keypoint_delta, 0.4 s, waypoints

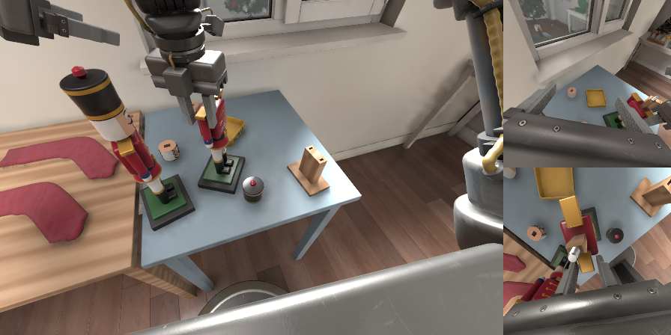R -98 239 314, 1 100 3, 97 0 -24, 34. L -289 115 418, 49 48 73, 80 8 -59, 110. Base. Camera 478, 0 78 63, 100 0 0

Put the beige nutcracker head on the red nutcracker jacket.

R500477497501499502501499505 L508521519464501525522508476 B500500500
